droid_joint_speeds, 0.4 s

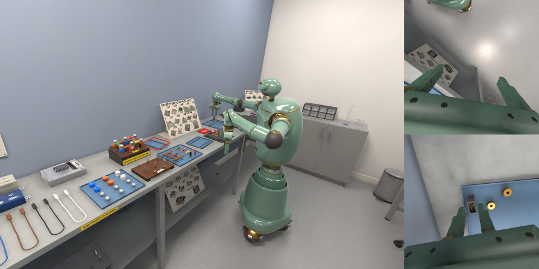R joints 82 65 -52 51 114 -121 -43, 515 -630 67, 1 1 -100, -92 40 -1, 26. L joints 101 72 -78 121 137 -122 92, 433 331 123, 1 0 -100, -1 100 0, 110. Torso joints 225. Base. Camera 535 1407 627, 4 -93 -37, -100 -7 7

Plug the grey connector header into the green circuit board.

[-0.03, 0.01, 0.00, 0.02, -0.01, 0.04, -0.01, 0.76, 0.00, 0.00, 0.00, 0.00, 0.00, 0.00, 0.00, 0.00, 0.000, 0.000, 0.000, 0.000]
